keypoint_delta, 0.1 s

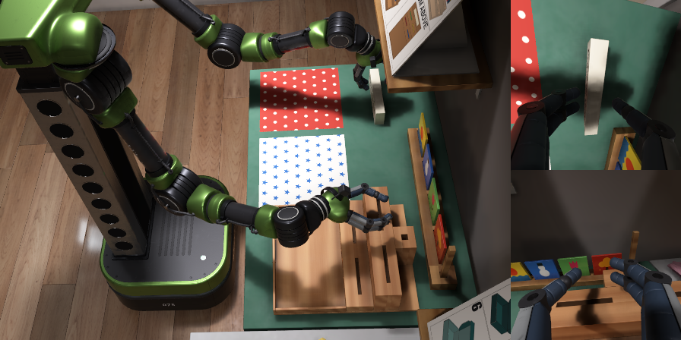R 189 1270 783, 97 22 -2, -2 1 -100, 40, tips 0 -29 145, 12 28 147, -12 28 147. L 234 1347 1271, 17 99 0, 98 -17 -1, 45, tips 0 32 145, 12 -31 146, -12 -31 146. Base. Camera 1433, -7 81 58, 100 9 0

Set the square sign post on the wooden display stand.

R527516442500499493500498502t500500500i500500500m500500500 L500501500505499500496500500t500500500i500500500m500500500 B500500500
